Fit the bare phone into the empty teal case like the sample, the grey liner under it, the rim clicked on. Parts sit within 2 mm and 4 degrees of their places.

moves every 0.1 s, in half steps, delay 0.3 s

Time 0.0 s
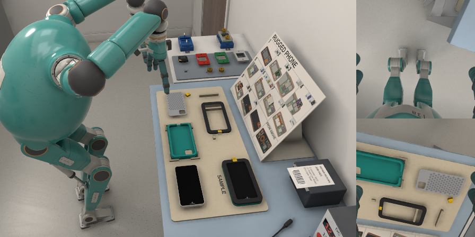C542 R483656479500600500462500593126t500425646i512574647m488574647e441616420 L457676559499600500537501407126t500575645i512426647m488426647e436628630

hold
B500499499
B500496497
B500492495
B499489493
B499485490
B499481487
B499478485
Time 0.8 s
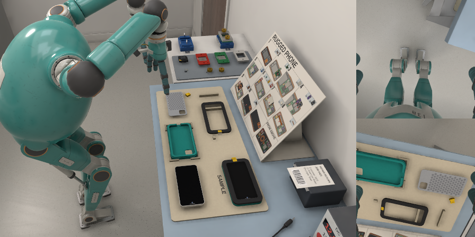C542 R483656477500600499463501593126t500425646i512574647m488574647e441616418 L458676557499600500537500407126t500575645i512426647m488426647e437628628

B499475483
B499472481
B499470480
B498468478
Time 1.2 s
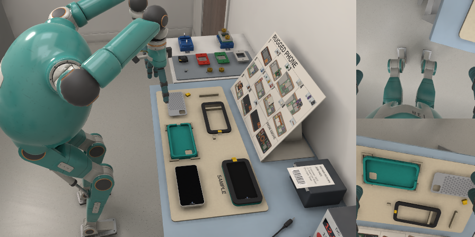C542 R484656466500600499466500594126t500425646i512574647m488574647e439616408 L462676546499600500533500406126t500575645i512426647m488426647e443628618

B498465477
B498464476
B498463475
B498462474
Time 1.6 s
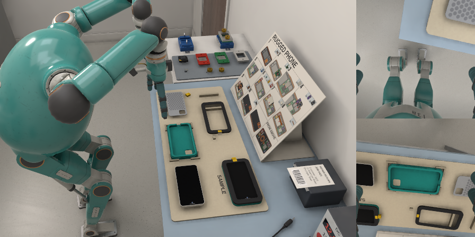C542 R484656447500600500472500596126t500425646i512574647m488574647e436616392 L467676528499600500527501404126t500575645i512426647m488426647e452628601

B498461474
B498461474
B497462474
B497463474
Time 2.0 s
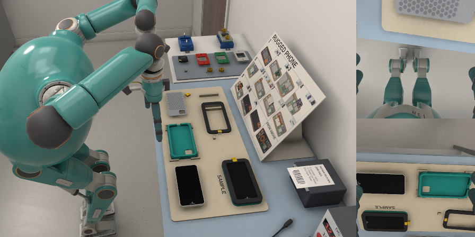C542 R482656423500600500480500598126t500425646i512574647m488574647e430616372 L471676506499600500520501402126t500575645i512426647m488426647e463628579

B498463475
B498465476
B498467478
B499469479
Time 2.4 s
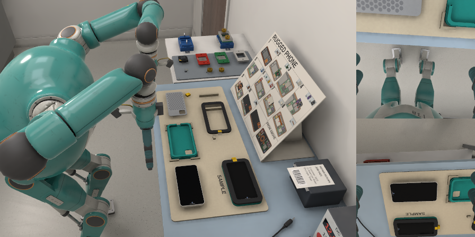C542 R478656398500600500487500599126t500425646i512574647m488574647e423616352 L474676482499600501512501401126t500575645i512426647m488426647e471628556

B499471480
B499474482
B499477484
B499480487
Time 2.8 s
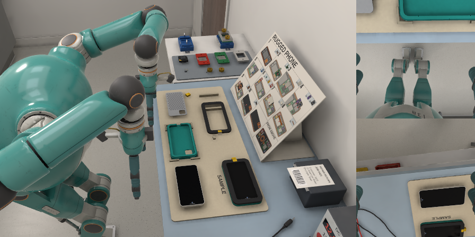C542 R474656377500600500494500600126t500425646i512574647m488574647e415616335 L475676461499600501505501400126t500575645i512426647m488426647e477628535

B499483489
B499487491
B500491494
B500495497
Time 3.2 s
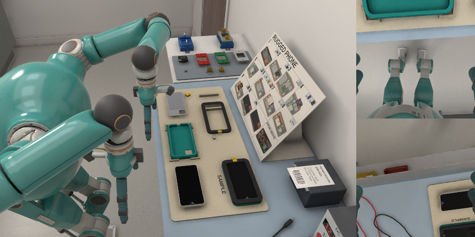C542 R470656362500600500499500600126t500425646i512574647m488574647e409616323 L475676446499600501500501400126t500575645i512426647m488426647e481628520

hold
hold
hold
hold
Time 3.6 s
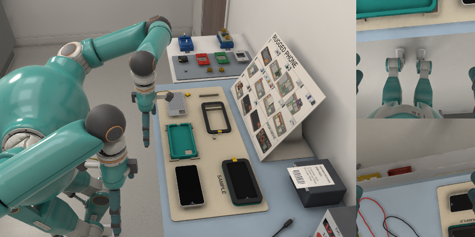C542 R468656356500600500501500600126t500425646i512574647m488574647e406616318 L475676440499600501498501400126t500575645i512426647m488426647e482628514

hold
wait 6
L505506512500488500500t500498500i500502500m500502500
L510512527500474500500t500490500i500510500m500510500
L516516544500462500500t500488500i500512500m500512500
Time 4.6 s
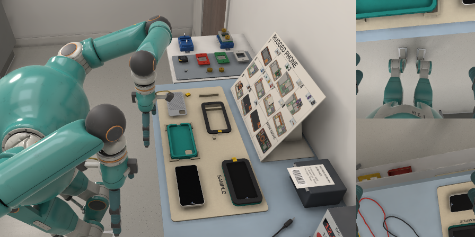C542 R468656356500600500501500600126t500425646i512574647m488574647e406616318 L475676440499600501499501400126t500575645i512426647m488426647e482628514

L520520553500452500500t500489500i500511500m500511500
L524526563498442499500t500492500i500511500m500511500
L525528568498436499500t500494500i500511500m500511500
L526528571500434500500t500495500i500511500m500511500
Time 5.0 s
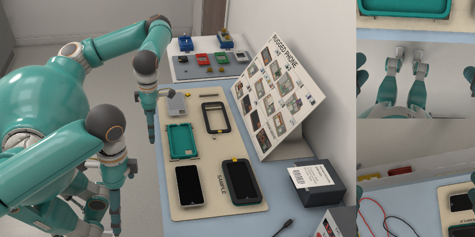C542 R468656356500600500501500600126t500425646i512574647m488574647e406616318 L477678445499600500516501401114t500566646i512435647m488435647e481629520

L527528569501434498500t500494499i500511499m500511499e474502564
L527528569501434498500t500493500i500511495m500511495
L526526571500434500500t500492500i500512490m500512490
L526528571498434499500t500491499i500513485m500513485
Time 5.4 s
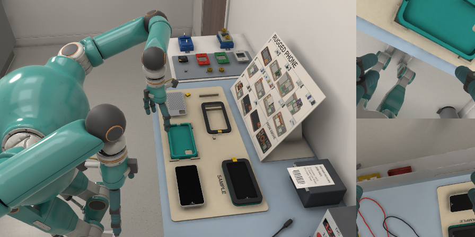C542 R468656356500600500501500600126t500425646i512574647m488574647e406616318 L482684459500600500558500419091t500557646i512449647m488449647e478631535

L526528571500436500500t500491496i500510489m500510489
L524526565500438500500t500491492i500503494m500503494
L522524562501442498500t500491488i500502498m500502498
L520522553501452498500t500489490
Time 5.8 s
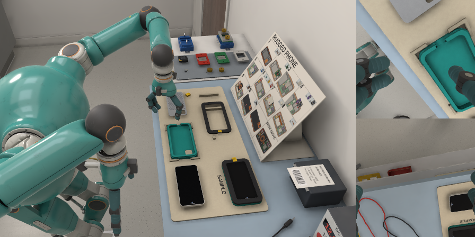C542 R468656356500600500501500600126t500425646i512574647m488574647e406616318 L488690475501600500590499457065t500548646i512465637m488465637e471633548

L515516541500462500500t500493500i500504499m500504499e479502525
L512512528500472500500t500504505i500501500m500501500e485494514
L508506518501482498500t500502500e490496508
Lt500498493i500499500m500499500
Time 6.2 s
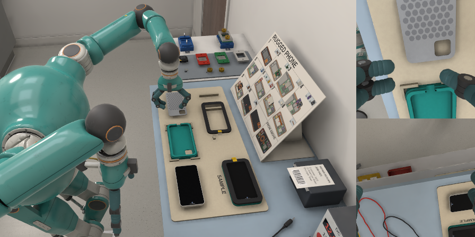C542 R468656356500600500501500600126t500425646i512574647m488574647e406616318 L493695488501600500600499498047t500535634i512470631m488470631e465635558

L501500503500498500500i500499500m500499500
Lt500497497i500502499m500502499
Lt500499499i500499500m500499500
L499504497t500499499i500502499m500502499
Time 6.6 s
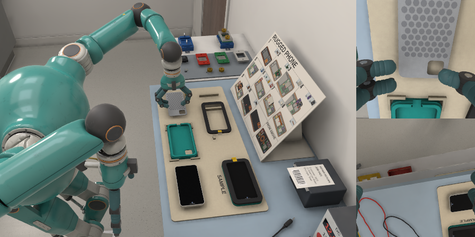C542 R468656356500600500501500600126t500425646i512574647m488574647e406616318 L494697492502600501599498513045t500534634i512471630m488471630e462635560

L497518494i500499500m500499500
L494534490500502500500
L494534490
L497524494i500499501m500499501
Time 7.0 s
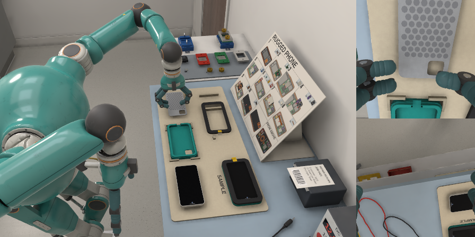C542 R468656356500600500501500600126t500425646i512574647m488574647e406616318 L494698492502600501599498513042t500531630i512472630m488472630e462635560

L499520497
L501518498
L500512500
L500504500
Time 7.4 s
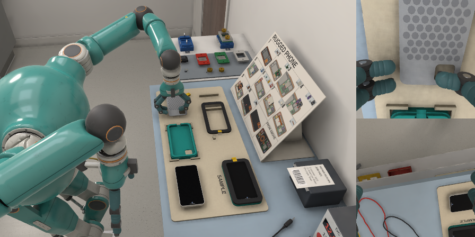C542 R468656356500600500501500600126t500425646i512574647m488574647e406616318 L493704490502600501599498512042t500530629i512471630m488471630e464638559

hold
hold
Lt500494500i500505500m500505500
hold
Li500505500m500505500
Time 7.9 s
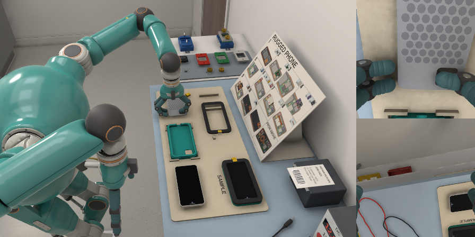C542 R468656356500600500501500600126t500425646i512574647m488574647e406616318 L494706490502600501599498512043t500530629i512470631m488470631e464639559

Lt500501499i500501499m500500499
Lt500499499i500502499m500501499
Lt500498498
L500496500t500497499i500503499m500502499
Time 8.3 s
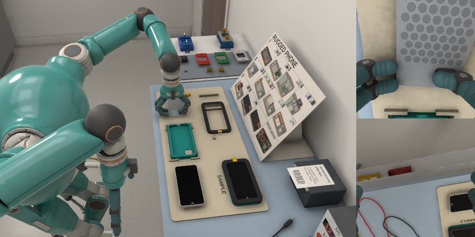C542 R468656356500600500501500600126t500425646i512574647m488574647e406616318 L494706490502600501599498512036t500527630i512473631m488474631e464639559

L500490500m500503499
L500480493t500497499
L501468482i500502500
L504468461498500499500
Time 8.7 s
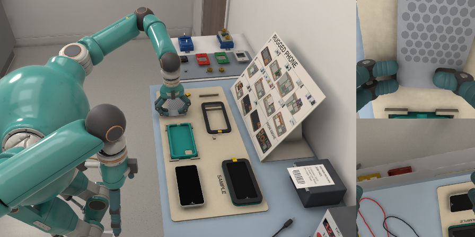C542 R468656356500600500501500600126t500425646i512574647m488574647e406616318 L493705490502600501599498512036t500527629i512474630m488474630e464639559

L506480434496500500500
L509492413496500500500e546498437
L510498404496500500500e547496428
L508500407494500499500
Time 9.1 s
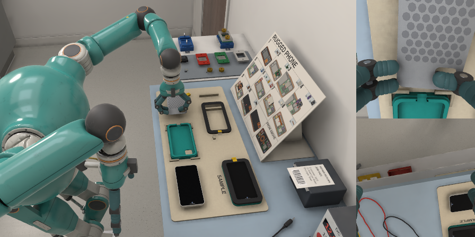C542 R468656356500600500501500600126t500425646i512574647m488574647e406616318 L494700484502600500599498512035t500527629i512475631m488474630e466637556

L506500418494500499500
L506500434496500500500
L505506452
L503508471
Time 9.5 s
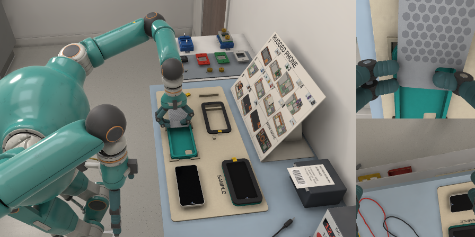C542 R468656356500600500501500600126t500425646i512574647m488574647e406616318 L496699464502600496599498512035t500527629i512475631m488474630e476637541

L500504488
hold
hold
L504500481499498502500
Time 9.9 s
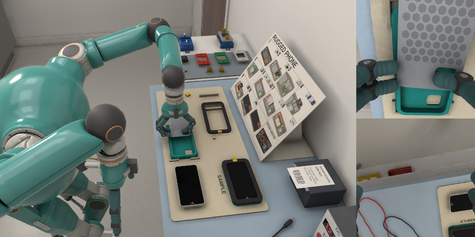C542 R468656356500600500501500600126t500425646i512574647m488574647e406616318 L497700455502600495599499512035t500527629i512475631m488474630e480638532

L506500457
L509500441500498504500
L511500434500496504500
L510502439498496503500
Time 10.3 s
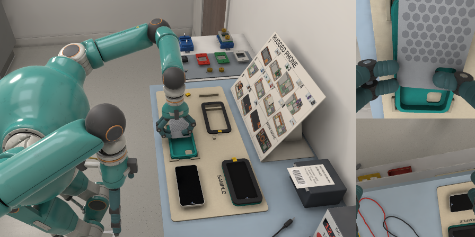C542 R468656357500600500501500600126t500425646i512574647m488574647e406616318 L497700452501600494599500513035t500527629i512475631m488474630e481638531

L507504453
L503508474
L501514491497500501500
L500516500
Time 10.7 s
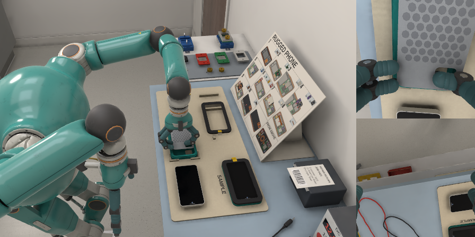C542 R468656356500600500501500600126t500425646i512574647m488574647e406616318 L499700439498600494599503515035t500527629i512475631m488474630e484639518

L500512504498500499500
L500506504
hold
hold
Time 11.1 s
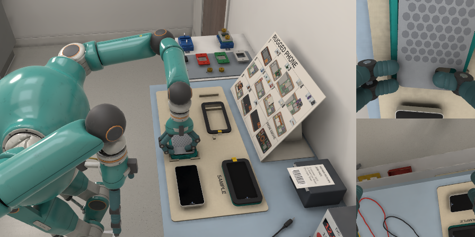C542 R468656356500600500501500600126t500425646i512574647m488574647e406616318 L499703437498600493599503515035t500527629i512475631m488474630e485641515

Li500501500m500502500
Lt500499500m500501500
Lt500501500i500499500m500499500
Lt500503500i500498500m500498500
Lt500504500i500496500m500496500
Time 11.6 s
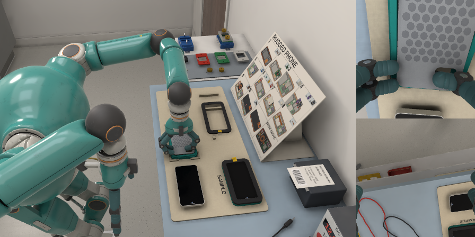C542 R468656356500600500501500600126t500425646i512574647m488574647e406616318 L499704437499600492599503515035t500527629i512475631m488474630e485642516

Li500496500m500497500
hold
hold
hold
